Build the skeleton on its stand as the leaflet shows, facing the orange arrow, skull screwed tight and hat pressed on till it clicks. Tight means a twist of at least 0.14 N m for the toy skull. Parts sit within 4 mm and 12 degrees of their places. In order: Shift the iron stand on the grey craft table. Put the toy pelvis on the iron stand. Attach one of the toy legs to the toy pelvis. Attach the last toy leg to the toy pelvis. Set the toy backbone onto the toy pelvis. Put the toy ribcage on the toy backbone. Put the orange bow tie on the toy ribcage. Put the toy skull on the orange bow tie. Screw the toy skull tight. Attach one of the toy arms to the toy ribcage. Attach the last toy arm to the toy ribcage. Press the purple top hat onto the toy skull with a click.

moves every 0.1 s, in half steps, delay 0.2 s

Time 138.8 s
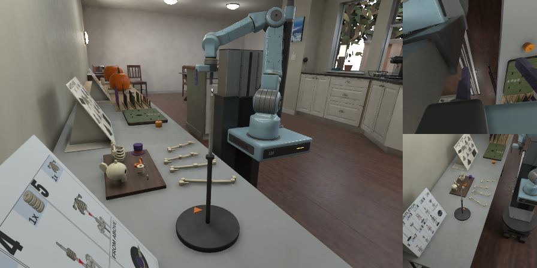C518 R515532554499600500409499459072e592454559

hold
Re499496492
Re498490475
Re496488465
Re496488465
R500486497494512500500
R499470492487528499500
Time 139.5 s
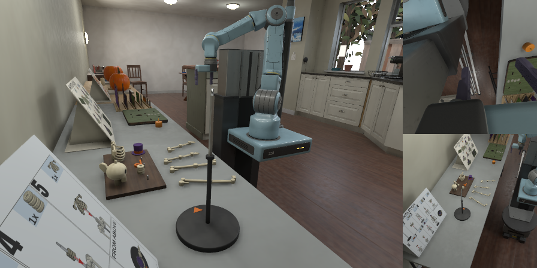C518 R515532554499600500409499459072e591452553

R496458478483540498500
R490452459478550494500
R488456444475556492500e494490471
R487464433477556490500
R487474419477556487500
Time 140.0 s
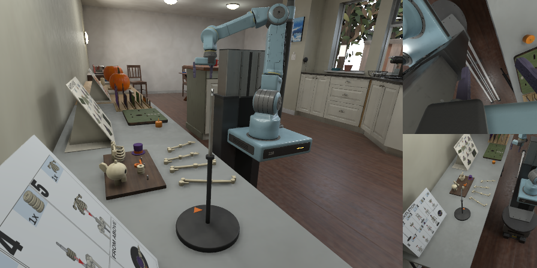C518 R513521546499599483400499498072e592450549

R483482410474556485500
R483490405473554482500
R483496399475554480500
R484504395476552479500
R485508390476550476500
